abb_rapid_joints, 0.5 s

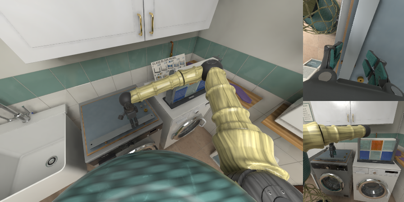R joints 91 23 74 121 -97 -76 -13, 530 71 939, 0 0 -100, 93 37 0, 68. Torso joints 742. Base. Head -8 48. Camera 128 -12 1589, 66 -9 -75, -14 -99 0
MoveAbsJ [91.3,23.0,73.9,120.8,-97.2,-76.2,-13.2], vmax, fine, tool0;
g_MoveTo 68.4;
Set_torso [742.4];
Set_base [0.0,0.0,0.0];
Set_head [-8.1,48.2];

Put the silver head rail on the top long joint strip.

MoveAbsJ [88.1,15.0,73.2,117.4,-99.9,-75.6,-7.8], vmax, fine, tool0;
Set_head [-8.1,48.1];
